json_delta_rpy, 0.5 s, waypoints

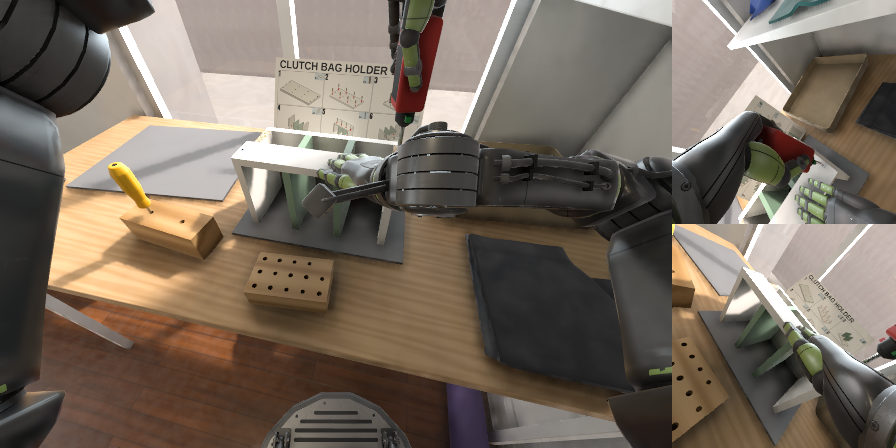R 410 -29 154, 20 6 -98, 93 30 21, 30, tips 56 104 74, 26 144 97, 4 154 101, -18 145 97, -40 123 85. L 490 -99 343, 1 1 -100, -79 61 0, 27, tips 39 -26 121, 18 -74 125, 4 -63 123, -13 -62 120, -28 -87 110. Base. Head 0 47. Camera 98 0 455, 68 0 -73, 0 -100 0

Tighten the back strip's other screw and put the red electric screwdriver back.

{"right": {"position": {"x": -3.7, "y": -2.1, "z": -15.8}, "rotation": {"roll": -1.6, "pitch": 5.2, "yaw": 0.0}, "grip": 0.16, "thumb": {"thumb_x": -0.1, "thumb_y": 0.1, "thumb_z": -0.1}, "index": {"index_x": 0.2, "index_y": -4.1, "index_z": 3.4}, "middle": {"middle_x": 0.6, "middle_y": -29.8, "middle_z": 22.9}, "ring": {"ring_x": 0.3, "ring_y": -1.6, "ring_z": 2.0}, "little": {"little_x": 0.0, "little_y": 0.1, "little_z": -0.1}}, "left": {"position": {"x": -5.7, "y": -6.0, "z": -10.4}, "rotation": {"roll": -0.5, "pitch": 0.3, "yaw": -3.0}, "grip": 0.13, "thumb": {"thumb_x": -17.9, "thumb_y": -40.0, "thumb_z": -17.0}, "index": {"index_x": 2.0, "index_y": 29.1, "index_z": -9.0}, "middle": {"middle_x": 0.6, "middle_y": 5.9, "middle_z": -2.7}, "ring": {"ring_x": -0.1, "ring_y": -0.2, "ring_z": 0.1}, "little": {"little_x": -0.2, "little_y": -1.4, "little_z": -0.5}}, "base": {"forward": -0.1, "left": 0.2, "turn_left": 0.0}, "head": {"pan": -0.1, "tilt": -0.1}}
